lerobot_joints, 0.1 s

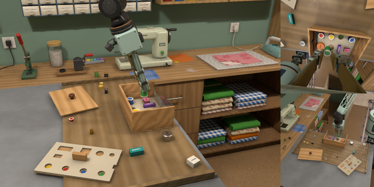R joints 36 43 101 -12 53 -28, 556 -460 178, -32 3 -95, 0 -100 -3, 30. Torso joints 238. Camera 826 510 622, -23 -87 -44, -97 26 0
{"j1.pos": 36.4, "j2.pos": 42.8, "j3.pos": 101.1, "j4.pos": -12.4, "j5.pos": 52.9, "j6.pos": -27.6, "grip.pos": 17, "t1.pos": 238.3}

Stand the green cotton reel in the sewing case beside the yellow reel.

{"j1.pos": 37.8, "j2.pos": 46.6, "j3.pos": 95.5, "j4.pos": -13.8, "j5.pos": 53.4, "j6.pos": -28.3, "grip.pos": 14, "t1.pos": 238.3}
